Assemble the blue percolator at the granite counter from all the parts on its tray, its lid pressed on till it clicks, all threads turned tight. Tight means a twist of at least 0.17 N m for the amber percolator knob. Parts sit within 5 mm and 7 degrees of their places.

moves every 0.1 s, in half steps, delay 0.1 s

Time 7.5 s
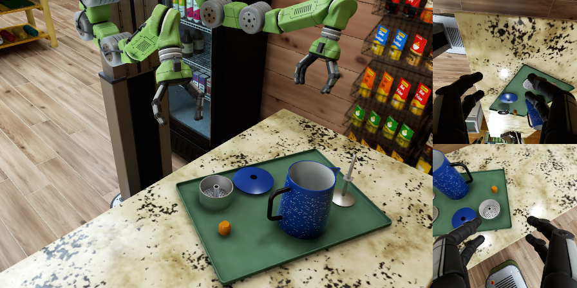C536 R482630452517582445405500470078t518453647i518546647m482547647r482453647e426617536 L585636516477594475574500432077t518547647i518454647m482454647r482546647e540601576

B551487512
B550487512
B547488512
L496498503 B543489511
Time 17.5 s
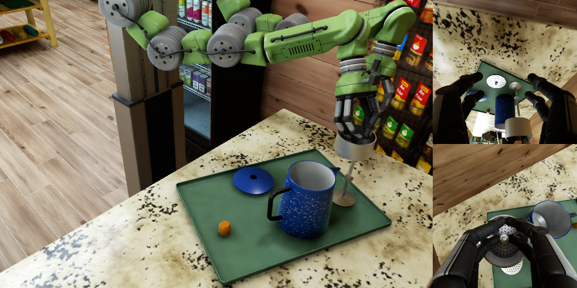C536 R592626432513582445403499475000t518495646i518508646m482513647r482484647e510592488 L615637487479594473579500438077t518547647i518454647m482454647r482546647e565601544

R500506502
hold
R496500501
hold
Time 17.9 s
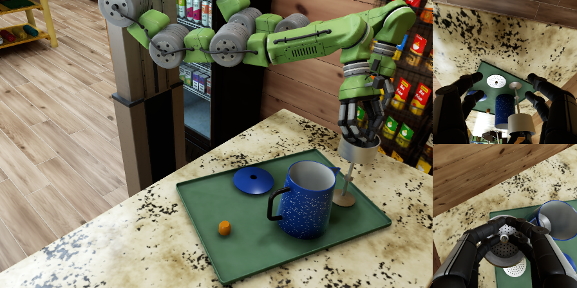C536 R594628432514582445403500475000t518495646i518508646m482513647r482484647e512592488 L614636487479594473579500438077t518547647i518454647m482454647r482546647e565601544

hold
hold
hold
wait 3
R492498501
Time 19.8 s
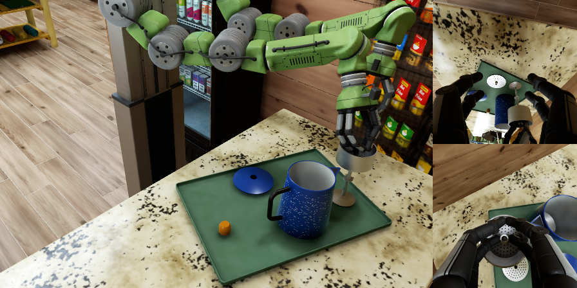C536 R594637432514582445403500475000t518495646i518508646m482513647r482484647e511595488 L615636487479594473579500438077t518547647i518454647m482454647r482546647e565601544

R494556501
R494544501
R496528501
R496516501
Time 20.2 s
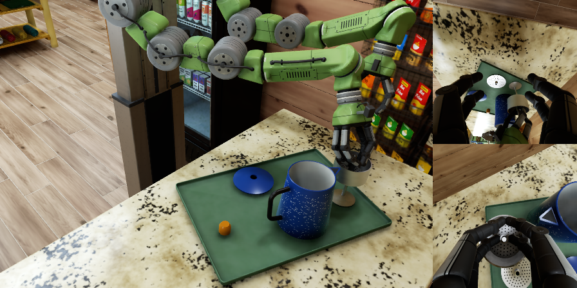C536 R594648432514582445403500475000t518495646i518508646m482513647r482484647e510601488 L615637487479594473579500438077t518547647i518454647m482454647r482546647e565601544

R496508501
Rt500498499i500500499m500498499r500503499
R496496501t500491500i500506500m500502500r500500499
Rt500487500i500511500m500505500r500498500
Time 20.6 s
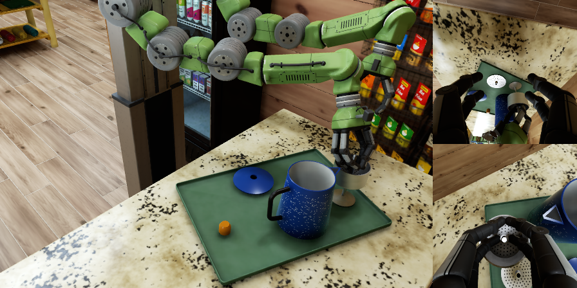C536 R594650432514582445403500475000t518494646i518508646m482513647r482484647e510602488 L615636487479594473579500438077t518547647i518454647m482454647r482546647e565601544

Ri500510501m500505500r500497500
hold
hold
R494488501
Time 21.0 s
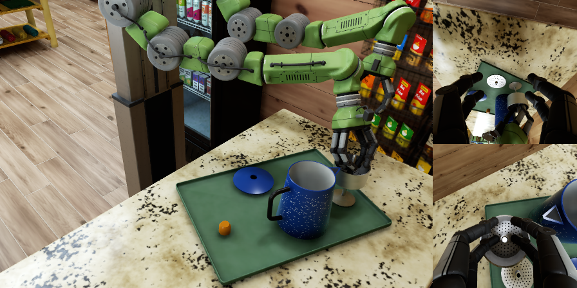C536 R594650432514582445403500475020t518482646i518518647m482518647r482482646e510602488 L615637487479594473579500438077t518547647i518454647m482454647r482546647e565601544

R496480501
R496476503
R496478503t500502500i500497500m500497500r500503500
R496482501t500504500i500495500m500495500r500505500
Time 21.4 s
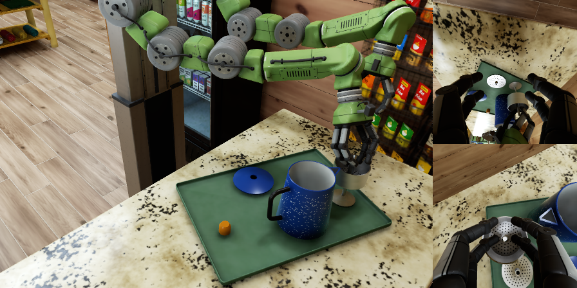C536 R594646432515582445403500475021t518482646i518518647m482519647r482481646e510601488 L615636487479594473579500438077t518547647i518454647m482454647r482546647e565601544

R496488501t500504500m500495500
Rt500504500i500495500m500494500r500505500
Rt500504500i500495500m500494500r500505500
Rt500504500i500495500m500494500r500505500
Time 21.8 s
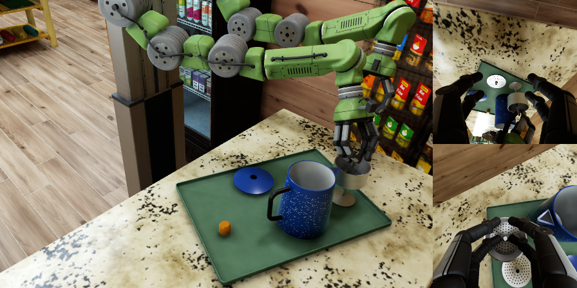C536 R594644432514582445403500475011t518486646i518513647m482513647r482487647e511600488 L615637487479594473579500438077t518547647i518454647m482454647r482546647e565601544

Rt500504500i500495500m500494500r500505500
Rt500504500i500495500m500499499r500500499
Rt500504500i500495500r500500499
Rt500504500i500496500
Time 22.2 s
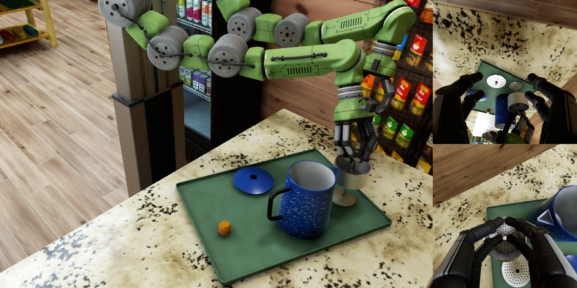C536 R594644433514582445403500475000t518491646i518507647m482511648r482488647e511600488 L614636487479594473579500438077t518547647i518454647m482454647r482546647e565601544

Rt500501500i500499499m500497499r500502499
Rt500504498i500493496m500490497r500508497
Ri500492496r500509497
R496496501i500493497r500508497
R496484501t500502499i500496498m500494498r500506498
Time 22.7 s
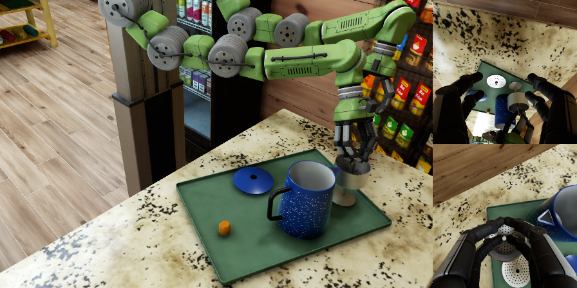C536 R594644432514582445403500475000t518493646i518505646m482510647r482488646e511600488 L615636487479594473579500438077t518547647i518454647m482454647r482546647e565601544

R496468501
R494440501500498500500t500502499
R492414499500494500500
R492396497500492500500
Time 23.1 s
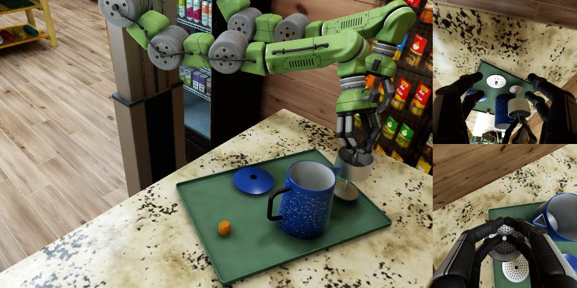C536 R595635432515582445404500473000t518493646i518506646m482510647r482488647e511597488 L615637487479594473579500438077t518547647i518454647m482454647r482546647e565601544

R490390497500492500500
R483386494500492500500
R474390488500492500500
R456406474500492500500
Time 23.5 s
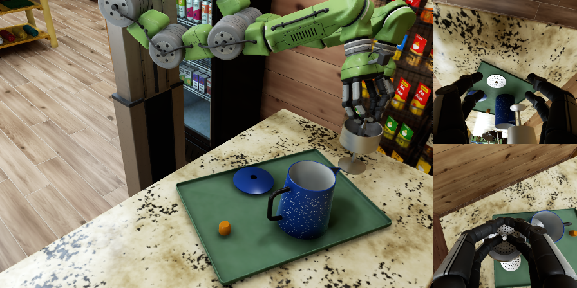C536 R592611431519582446406500467000t518493646i518505646m482510647r482488647e510586487 L615636487479594473579500438077t518547647i518454647m482454647r482546647e565601544

R436426463500492500500
R419458453500492500500
R407482445500492500500
R407500445500494502500
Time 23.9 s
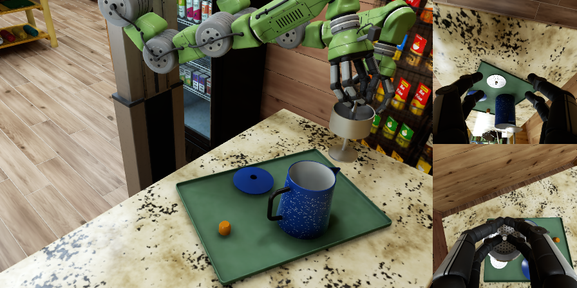C536 R579598423523582447408500461000t518493646i518505646m482510647r482488647e503583483 L615637487479594473579500438077t518547647i518454647m482454647r482546647e565601544

R416510449500496502500
R438516464t500502499
R460518477
R478514489
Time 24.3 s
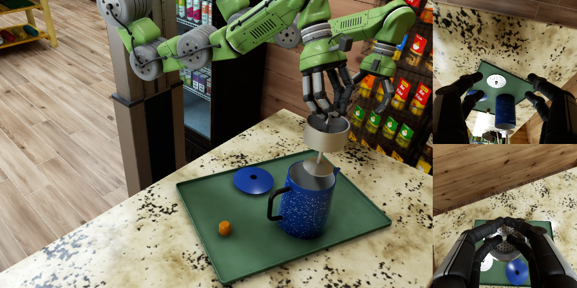C536 R563600413524582448409500458000t518493646i518505646m482510647r482488647e492590478 L614636487479594473579500438077t518547647i518454647m482454647r482546647e565601544

R487506496e495500497
Re498496498
R496500501500500500500
hold
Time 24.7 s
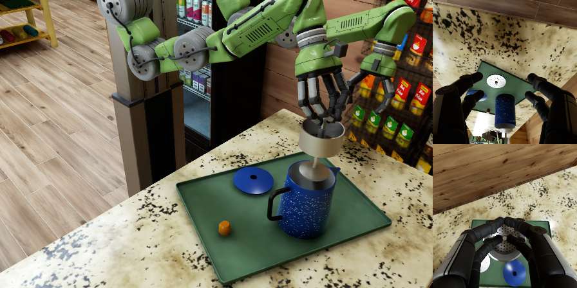C536 R562602411524582448409500458000t518492646i518505646m482510647r482488647e490591478 L615637487479594473579500438077t518547647i518454647m482454647r482546647e565600544

R496498501
hold
R496502503
R496512503
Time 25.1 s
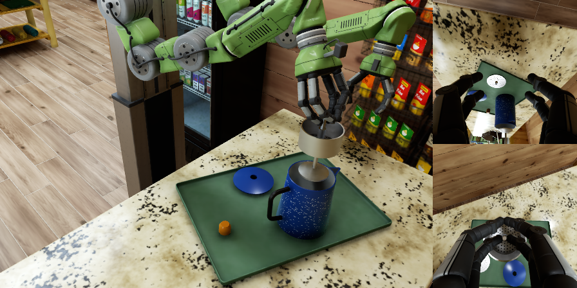C536 R562602411524582448409500458000t518492646i518505646m482510647r482488647e490591478 L614636487479594473579500438077t518547647i518454647m482454647r482546647e565600544

R494524503
R494540503
R496554501
R496574501t500501499
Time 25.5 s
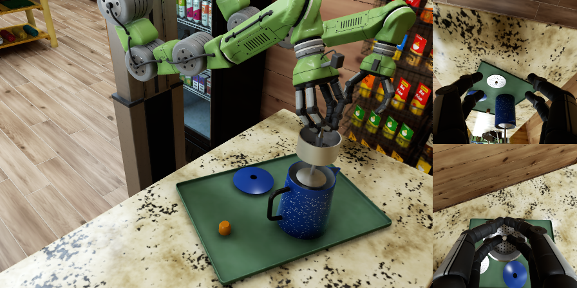C536 R561609412524582448409500458000t518492646i518505646m482510647r482488647e489595479 L614636487479594473579500438077t518547647i518454647m482454647r482546647e565600544

R496586501
R496592501
R498590500t500502499
R498582502
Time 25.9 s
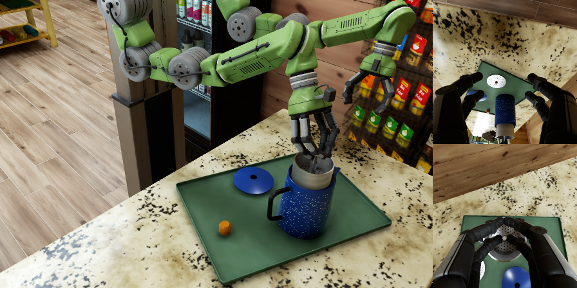C536 R561628412524582448409500458000t518492646i518505646m482510647r482488647e486606481 L614636487479594473579500438077t518547647i518454647m482454647r482546647e565600544

R496568503
R496546503t500503499
R496528503
R496514501
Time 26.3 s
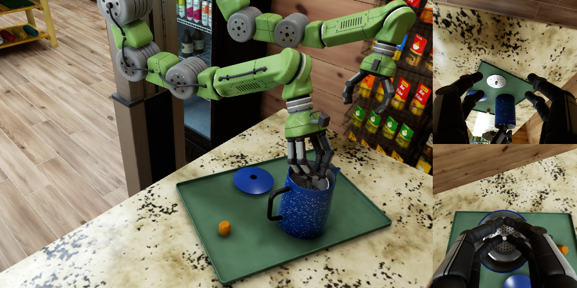C536 R561642412524582448409500458000t518492646i518505646m482510647r482488647e483614482 L614636487479594473579500438077t518547647i518454647m482454647r482546647e565600544

R498506500
R498502500
hold
Rt500502499
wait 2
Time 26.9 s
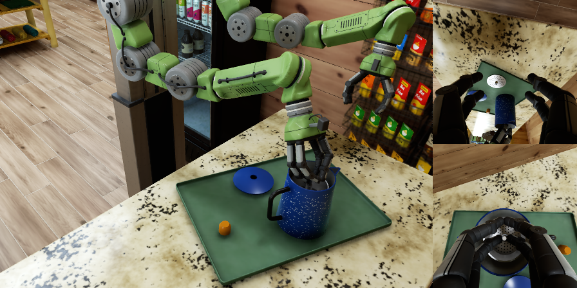C536 R561643412524582448409500458000t518492646i518505646m482510647r482488647e483615482 L614636487479594473579500438077t518547647i518454647m482454647r482546647e565600544

hold
hold
R498500500
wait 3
R498498500t500500499i500499500m500496498r500504499
Rt500495500i500506500m500502499r500499499
Rt500490501i500512501m500507500r500495500
Ri500513501m500508500r500494500
Rt500494501i500509501m500507500r500494501
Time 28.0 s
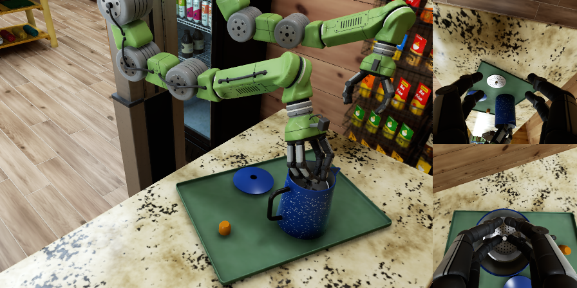C536 R562643412524582448409500458006t518488646i518509646m482512647r482487646e483615482 L614636487479594473579500438077t518547647i518454647m482454647r482546647e565600544

Rr500497500
hold
R496496503
hold
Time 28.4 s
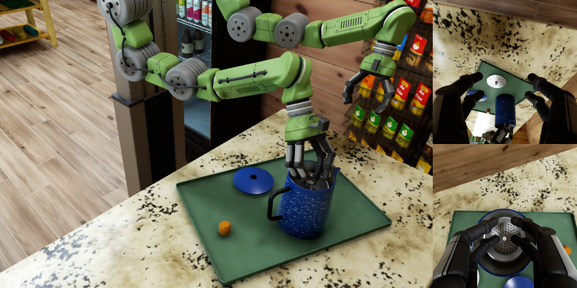C536 R562643412524582448409500458020t518482647i518518647m482519647r482482646e483615482 L614636487479594473579500438077t518547647i518454647m482454647r482546647e565600544

hold
hold
R498488500
R498474502
R499460504
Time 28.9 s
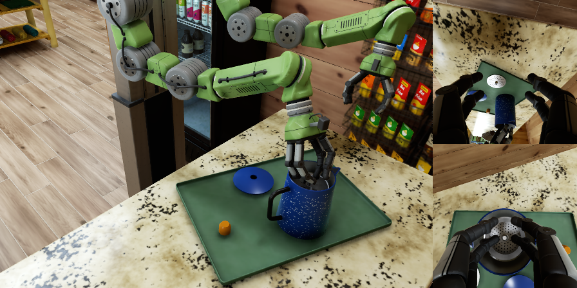C536 R562642412524582448409500458020t518482647i518518647m482519647r482482646e483615482 L614636487479594473579500438077t518547647i518454647m482454647r482546647e565600544

R501454510
R508460529
R518472552
R529494573
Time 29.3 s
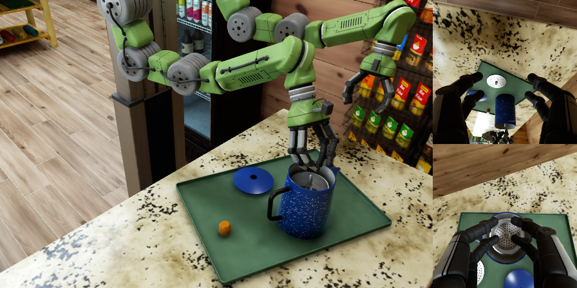C536 R563634415524582448409500458020t518482647i518518647m482519647r482482646e485611483 L614636487479594473579500438077t518547647i518454647m482454647r482546647e565600544

R535512588
R535530590
R535542588
R532552580
